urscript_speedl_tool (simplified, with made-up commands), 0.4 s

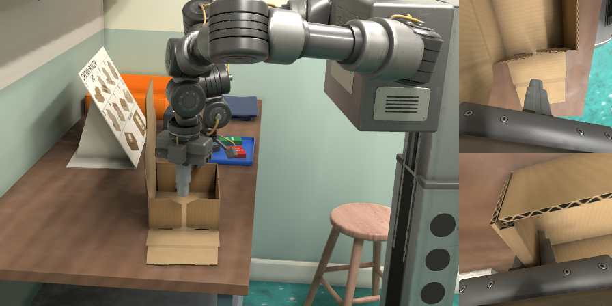R -102 627 1622, -39 92 -2, 4 0 -100, 14. L -79 538 1352, -1 100 6, 94 3 -34, 0. Base. Camera 653, 1 32 95, 100 -4 0

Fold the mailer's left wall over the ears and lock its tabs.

right: speedl(in_tool([0.000, 0.000, 0.000, 0.00, 0.00, 0.00]), a=5)
right: rq_move(223)
left: speedl(in_tool([-0.081, 0.033, 0.012, -0.02, 0.03, 0.72]), a=5)
left: rq_move(254)
set_base([0.000, 0.000, 0.000])
